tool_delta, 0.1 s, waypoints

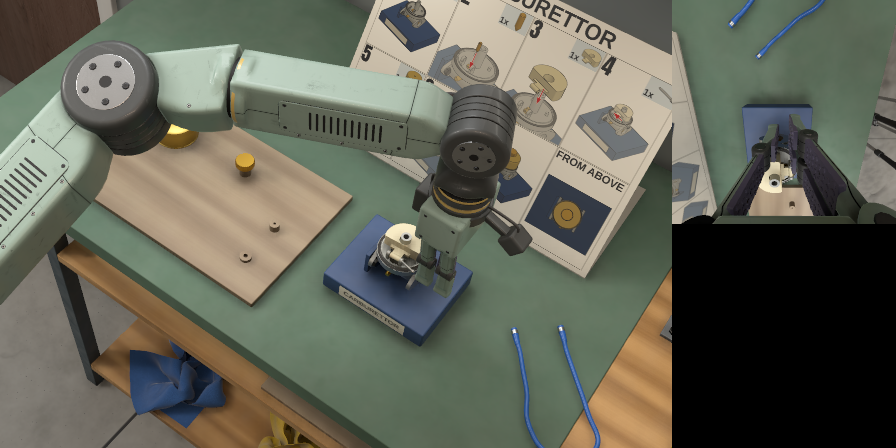R 180 918 622, 0 100 0, -59 0 -81, 12. Base. Camera 1014, 5 80 60, 100 -6 0

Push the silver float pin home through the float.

R494500499 B500500500
